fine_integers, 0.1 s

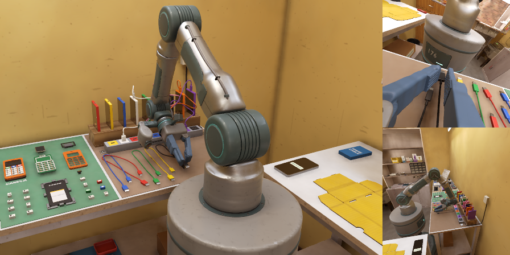R 313 105 47, -86 -30 -42, -35 93 6, 14. Base. Camera -764 212 622, 91 -11 -39, -11 -99 3
31263,10509,4662,3970,-19723,1704,1354,0,0,0

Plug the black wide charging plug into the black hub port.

33113,10054,5792,4046,-20989,654,46,-15,7,3
